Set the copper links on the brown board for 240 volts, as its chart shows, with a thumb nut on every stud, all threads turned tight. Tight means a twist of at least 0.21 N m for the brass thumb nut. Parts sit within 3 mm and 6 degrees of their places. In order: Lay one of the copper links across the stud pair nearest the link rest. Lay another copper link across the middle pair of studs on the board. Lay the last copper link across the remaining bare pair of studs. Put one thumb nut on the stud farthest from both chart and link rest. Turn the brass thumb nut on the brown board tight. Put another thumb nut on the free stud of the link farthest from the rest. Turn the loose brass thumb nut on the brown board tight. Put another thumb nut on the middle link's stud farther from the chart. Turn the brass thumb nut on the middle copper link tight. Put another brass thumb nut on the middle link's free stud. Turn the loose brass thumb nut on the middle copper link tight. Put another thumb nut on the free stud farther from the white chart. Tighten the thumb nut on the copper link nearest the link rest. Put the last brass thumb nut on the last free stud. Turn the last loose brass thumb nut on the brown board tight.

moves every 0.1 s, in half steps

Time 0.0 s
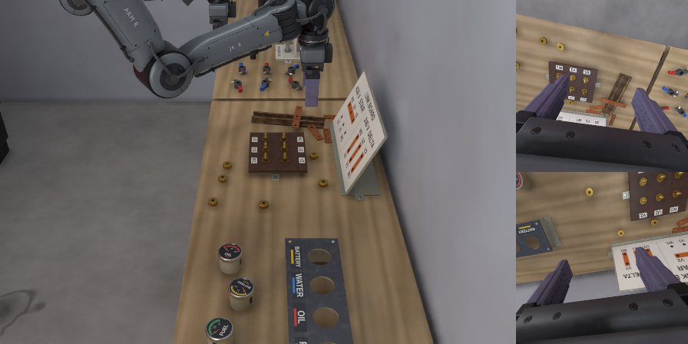C536 R530662549500600500502500600094e453622505 L474665630500600500502500600094e386619611

hold
B498501495
B494502484
B488504468
B482506453
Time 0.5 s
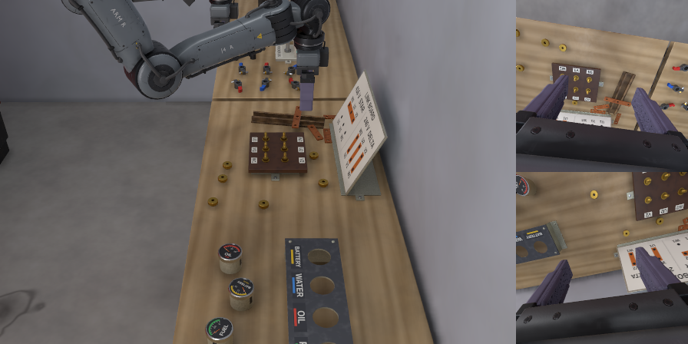C536 R527662543500600500509500600094e448622504 L475665627500600500509500600094e387619613

B478508442
B475510435
B474510431
B475510432
B477509437
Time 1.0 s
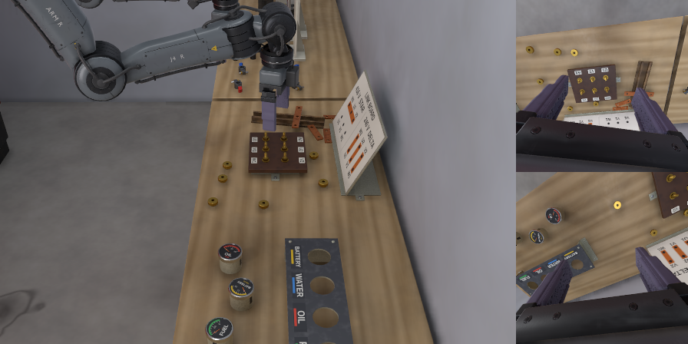C536 R510662523500600500531500595094e423622503 L479665617500600500531500595094e390619625

B480508447
B484506459
B490503474
B496501489
hold
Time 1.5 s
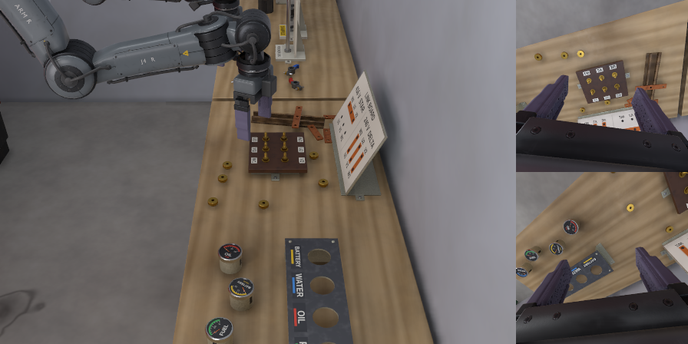C536 R498662514500600500543500590094e409622506 L480665611500600500543500590094e392619630

hold
hold
hold
R491504496 L509502504500506500500
R479508488 L522504510502514500500
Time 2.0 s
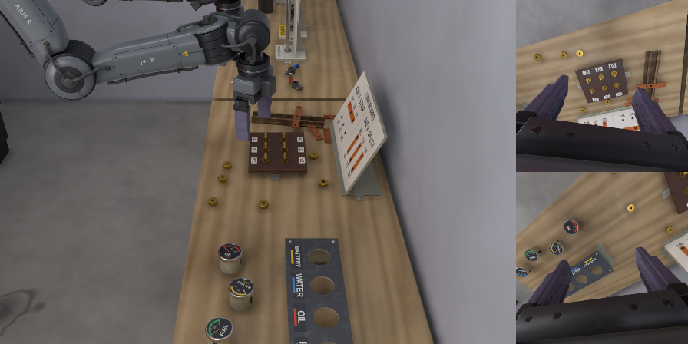C536 R497662513500600500543500590094e408622505 L481666611500600500546500589094e393619630

R463514479 L538508515502520500500
R450518474 L553510520502524500500
R432526465 L571514526502524502500
R420530457 L584516532502524502460
R410534451 L595518538502524500460
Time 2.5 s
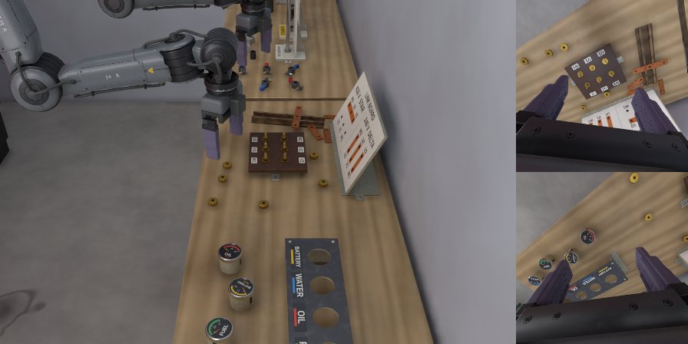C536 R479669504500600500543500590094e392627503 L500669618500600502565499576094e408626624

R402536449 L602520540504526499460
R397538448 L607522541504526499500
R399538445 L607522541504524499500
R399538445 L607526541502524500460
R399538447 L602532540502524500467
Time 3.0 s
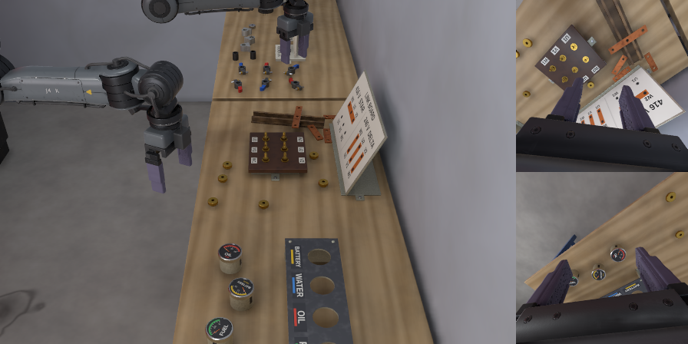C536 R451679489500600500543500590094e365628505 L529676629500600504581498558047e436628621

R399538445 L591538534504524499500
R401538447 L575542529504524499500
R408534451 L554544524502526500500
R420530459 L534542516502524500500
R434524465 L518536507504520499500
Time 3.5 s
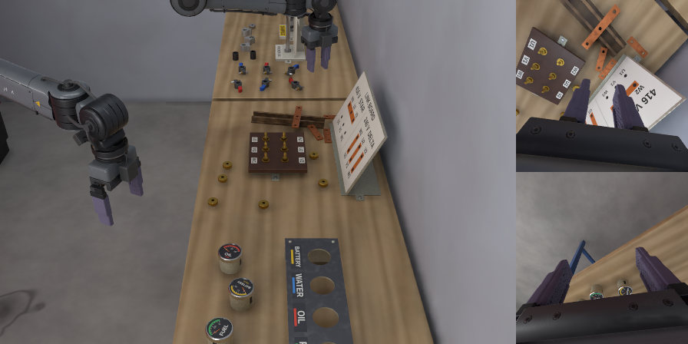C536 R426688476500600500543500590094e349623519 L544687636500600506592498539036e454625623

R447520472 L507526503502516498500
R465514481 L500516502502510500500
R475508489 L500510502502504500500
R486504493
R493502495
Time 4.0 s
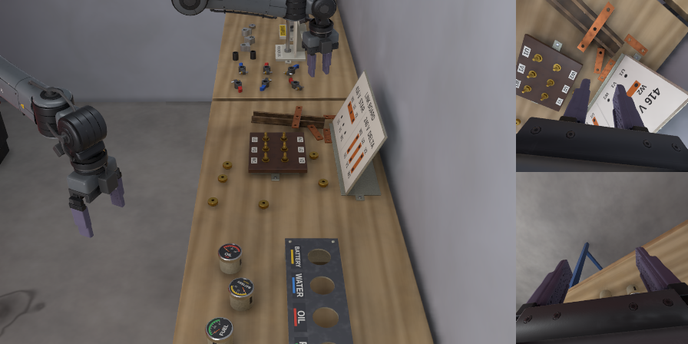C536 R419691472500600500543500590094e347621526 L545691636501600507595497532036e455624624

hold
hold
hold
R502504500 L500502500
R500512500e500512500 L500510500e500512498
R500522500e500524500 L500522500e500524498
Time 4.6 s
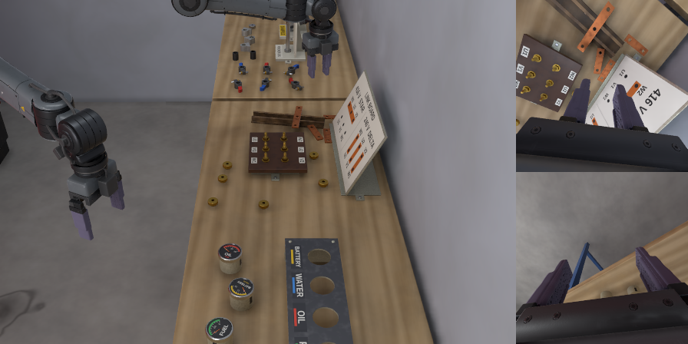C536 R419693472500600500543500590094e348622526 L545692636501600507594497533036e455625624

R500532500e500534500 L498534498e500534498
R500540500e502538500 L500542500e500538500
R500550500e502542500 L500550500e502540500
R500550500e502542500 L500548500e502540500
R500542500e500540500 L500542500e500540500
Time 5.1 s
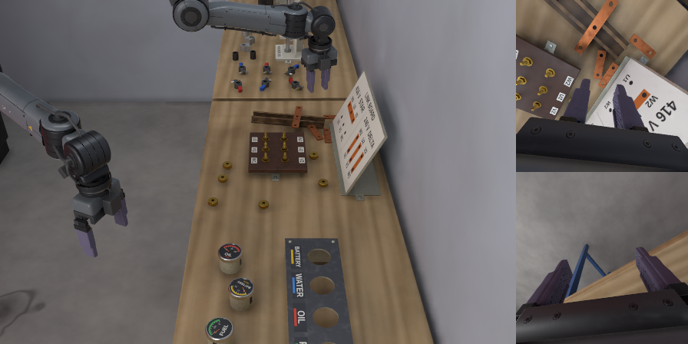C536 R419705472500600500543500590094e348632526 L545705636501600507595497533036e455635623

R500538500e500540500 L500540500e500540502
R500540500e500540500 L500540500e500540502
R500538500e498540500 L500538500e500540500
R500538500e498540500 L500540500e500540500
R500542500e500540500 L500542500e500540500
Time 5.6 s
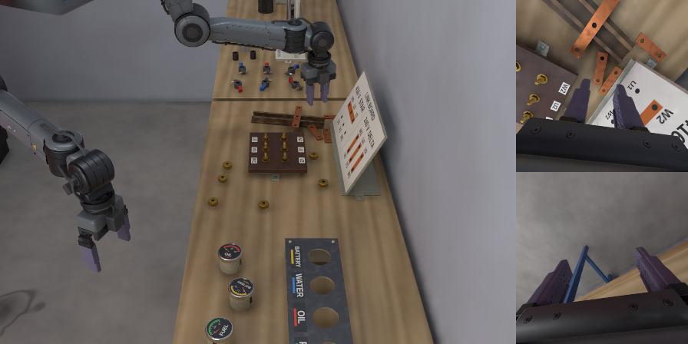C536 R419716472500600500543500590094e348643526 L545716636501600507594497533036e455646623

R500540500e500540500 L500538502e500540500
R500538500e500540500 L500536500e500540500
R500538500e500540500 L500538498e500540500
R500538500e500540500 L500540500e500540500
R500538500e500540500 L500540500e500540500
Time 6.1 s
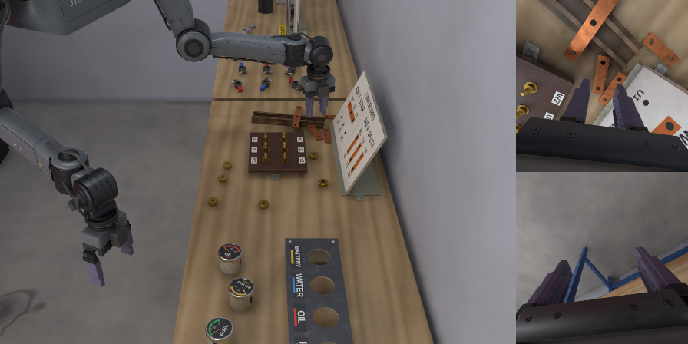C536 R419727472500600500543500590094e348654526 L545727636501600507594497533036e455658623

R500540500e500540500 L500538500e500540500
R500540500e500540500 L500540500e500540500
R500540500e500540500 L500540500e500540500
R500532500e498540500 L500532500e498540500
R500522500e498534500 L500522500e498536498
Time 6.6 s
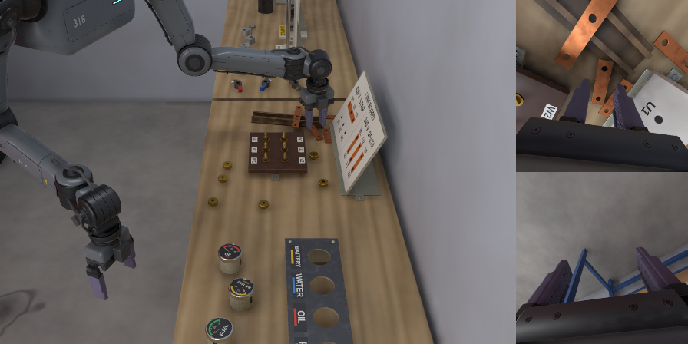C536 R419737472500600500543500590094e348665526 L545737636501600507595497533036e455669623

R500512500e498520500 Le498520498
L500502500
hold
hold
L500502500
hold
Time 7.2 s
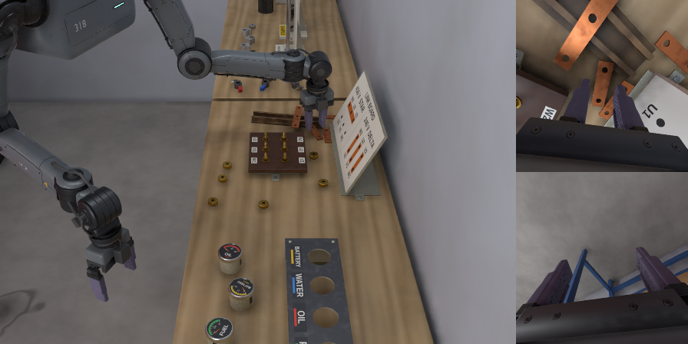C536 R419738472500600500543500590094e347668526 L545737636501600507595497533036e455671623

L500508500
R500500500 L500516500
L498520502
L500520502
L500516502
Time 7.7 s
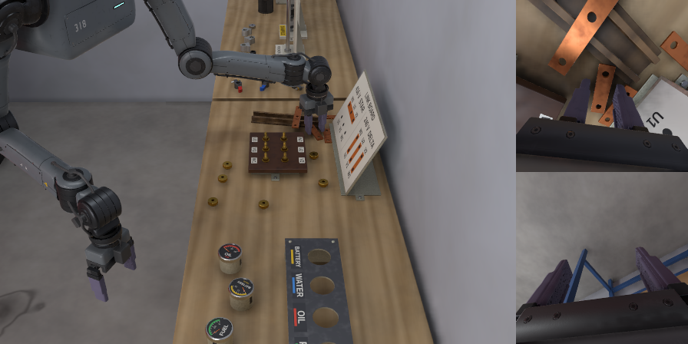C536 R419738472500600500543500590094e347668526 L545742636501600507594497533036e455671623

L500510500500500498464
hold
hold
hold
hold
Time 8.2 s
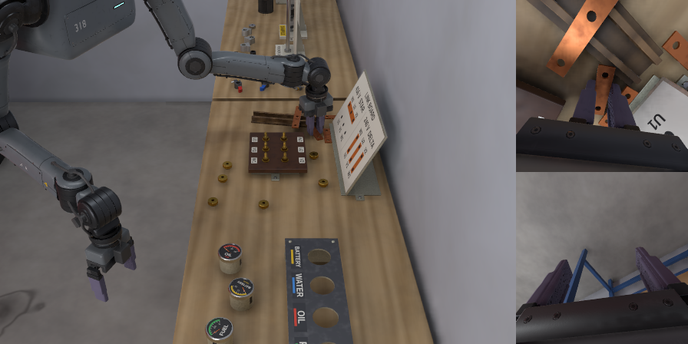C536 R419738472500600500543500590094e347668526 L545742636502600507594496533021e455671623

hold
hold
L500494500500490500500
L500482498500476498500
L497466496498464498500
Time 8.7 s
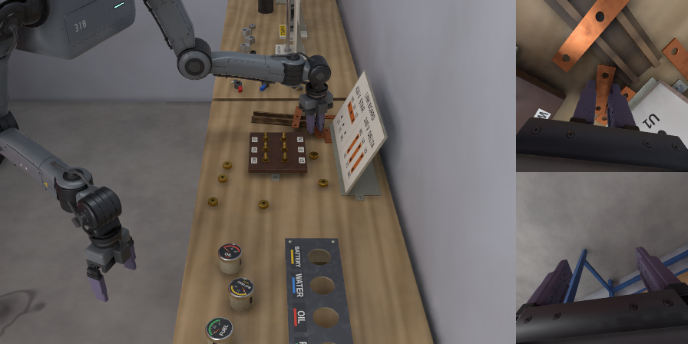C536 R419738472500600500543500590094e347668526 L544740636502600507590496544021e455671623

L491450494496456499500
L474442485496452499500
L454440473498450498500
L429454462498450498500
L412474451496450499500
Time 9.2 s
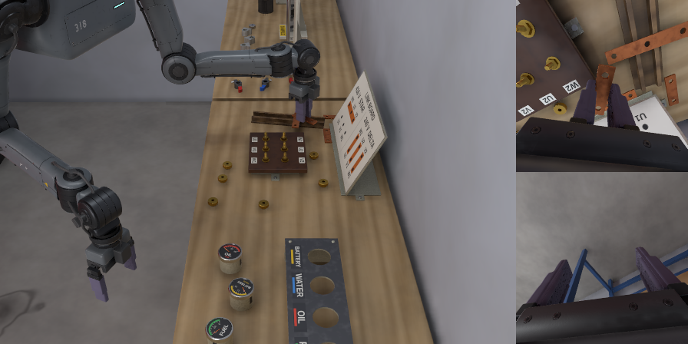C536 R419738472500600500543500590094e347668526 L532725629502600504560496580021e444674622

L410490449496450499500
L417500454496450501500
L431504461496450501500
L445506469496450501500
L463508479496456501500
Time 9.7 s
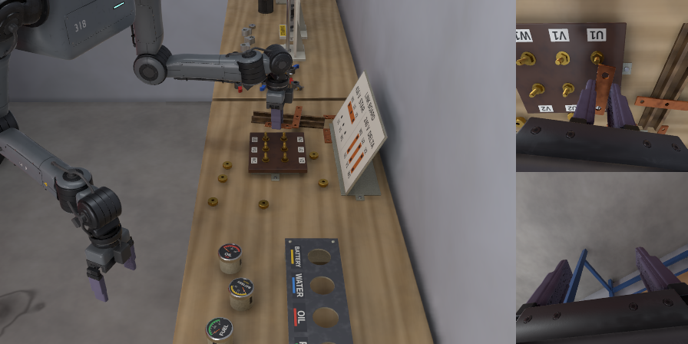C536 R418738472500600500543500590094e347668526 L513726618501600501517499599021e425675623

L479512488498466500500
L493512493498478500500
L498508498498488500500
hold
hold
L502502500
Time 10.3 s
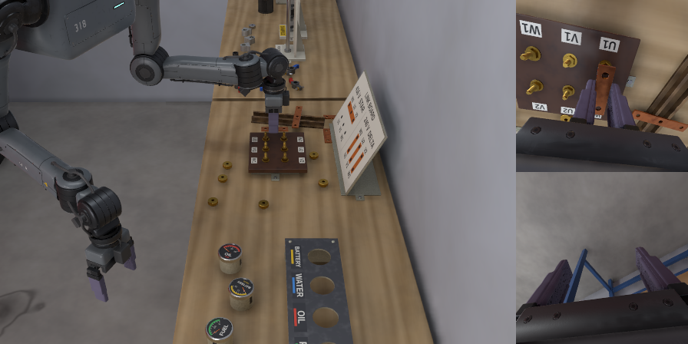C536 R419738472500600500543500590094e347668526 L511728617500600500502500600021e423675622

hold
L500502500
L498506502
L498510500
L500512498
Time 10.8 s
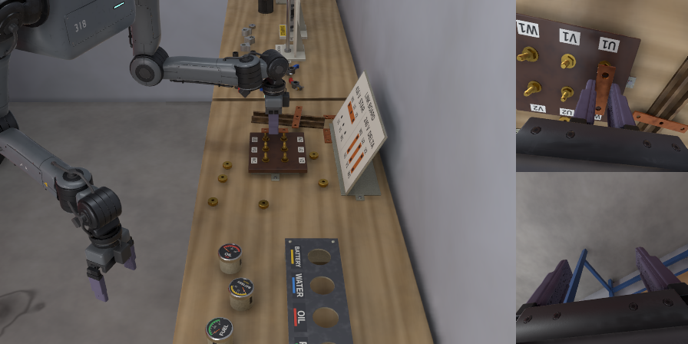C536 R419738472500600500543500590094e347668526 L511729617500600500502500600021e423675621

L500510500
L500510502
L500510500
L500512500
L500512500
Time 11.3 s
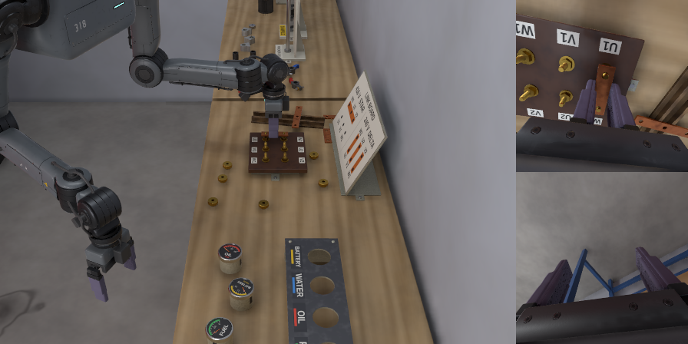C536 R419738472500600500543500590094e347668526 L511732617500600500502500600021e423675619

L500510500
L502510500
L500510500
L500510500
L498510500
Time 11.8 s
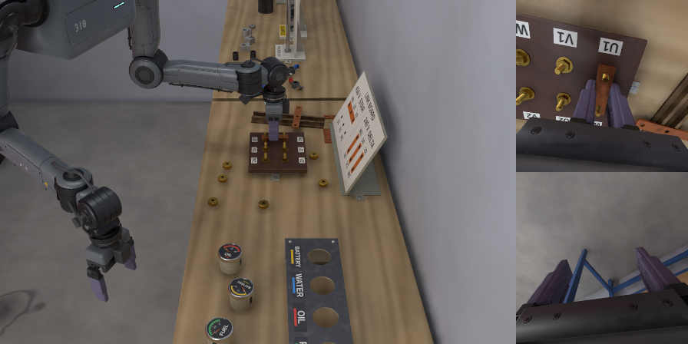C536 R419738472500600500543500590094e347668526 L511735617501600500502500600021e423675618

L500500500
hold
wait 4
L500500500500500500510
hold
hold
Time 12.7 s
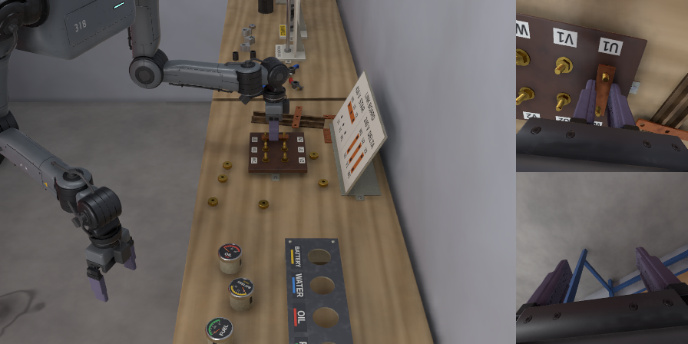C536 R419738472500600500543500590094e347668526 L511735617500600500502500600021e423675618

hold
hold
hold
L500498500500504500500
L500488500502520500500
L507478503502536500500
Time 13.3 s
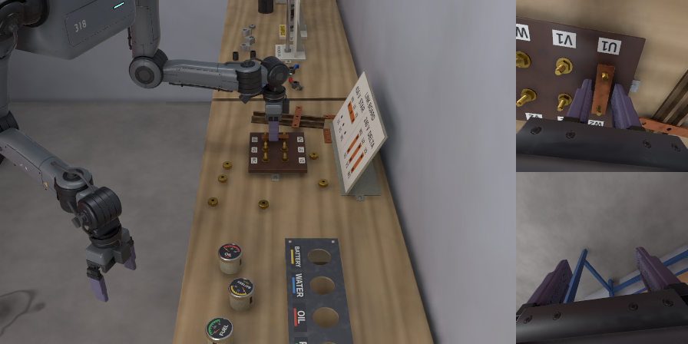C536 R419738472500600500543500590094e347668526 L511733617501600500509500600031e423675619

L522470510500552500500
L544466515500562500500
L568472525500564500500
L584484532500564502500
L597494535500564500500
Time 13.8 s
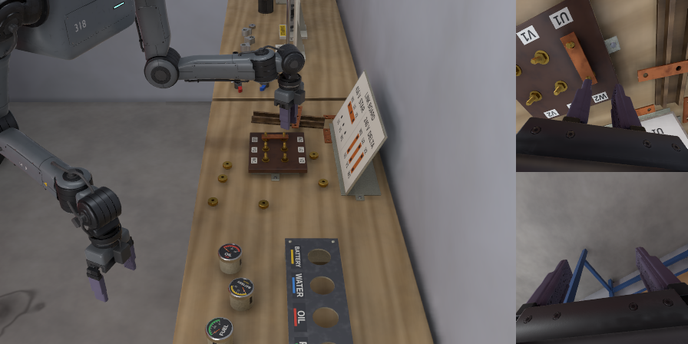C536 R418738472500600500543500590094e347668526 L525727622500600500560500580031e435675618

L604504538500566500500
L593520534500566500500
L575534529500564498500
L549544519500564498500
L527546511500562500500
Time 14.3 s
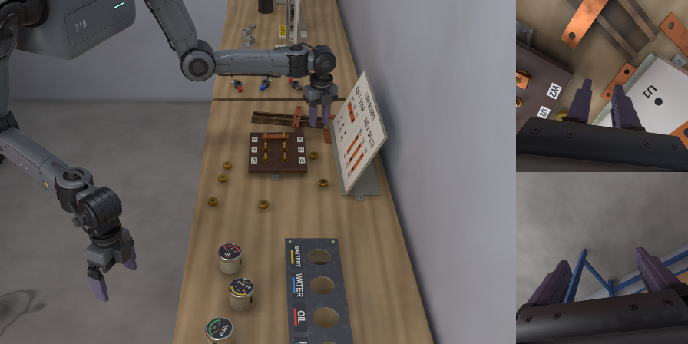C536 R419738472500600500543500590094e347668526 L547732630500600500594500535031e458670619

L511538504502552500500
L502526502502540498500
L498516500500524498500
L498510500500510500500
L500504500500502500500
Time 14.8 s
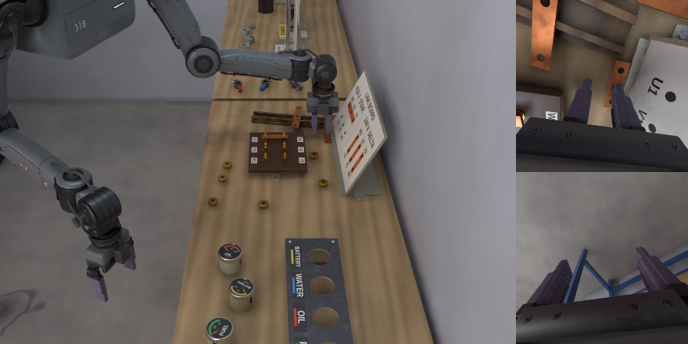C536 R418738472500600500543500590094e347668526 L549740631500600500600500497031e461669622

L502500500
hold
hold
L500506500
L500512502
L500514502
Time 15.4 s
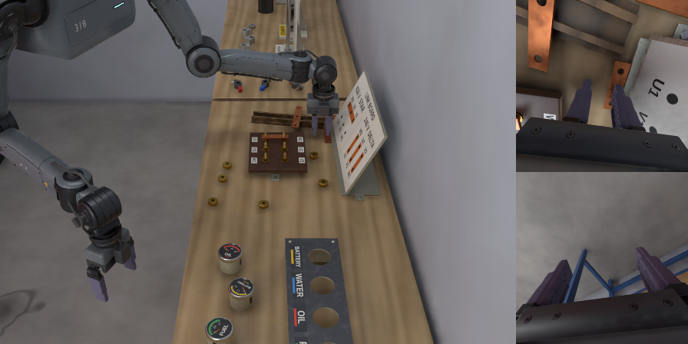C536 R419738472500600500543500590094e347668526 L549741631500600500600500497031e461669622

L500510500
L500506498
L500504498
L494504499
L490504500
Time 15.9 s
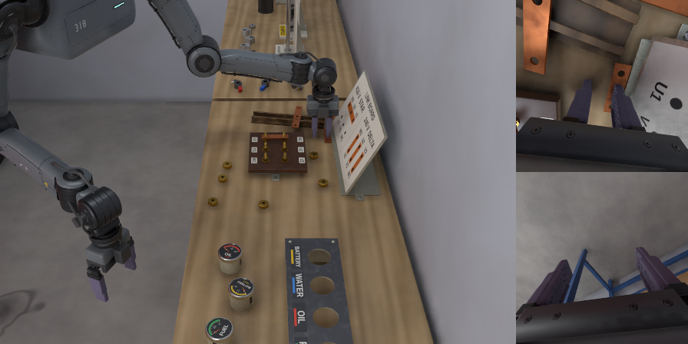C536 R419738472500600500543500590094e347668526 L549742631500600500600500497031e461669622

L484504499
L477504499
L477504499
L480504500
L484504499
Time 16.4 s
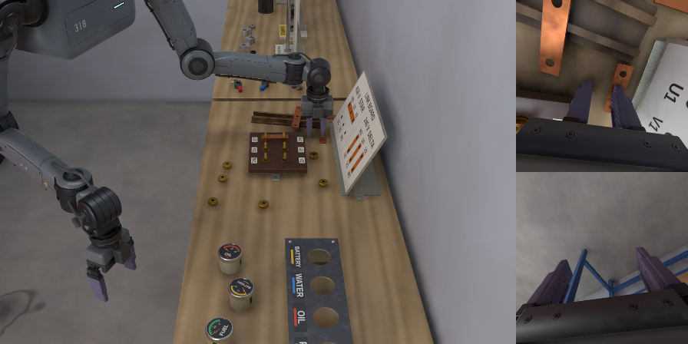C536 R419738472500600500543500590094e347668526 L545742631501600500600499497031e456671621

L490502500
L494498499
L498492500500500500505
L508486500500500500500
L516484501
